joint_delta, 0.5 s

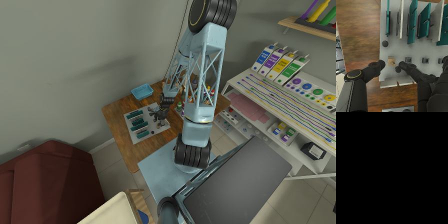R joints 45 37 30 145 0 3 -12, 438 -29 123, 9 28 -95, 99 -14 5, 35, tips 0 -30 176, 30 124 157, 0 28 178, -30 124 157. Torso joints 568. Camera -1 163 948, 47 -32 -82, -56 -83 0

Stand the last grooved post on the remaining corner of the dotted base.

R483531478493494474495501t500500500i500500500m500500500r500500500
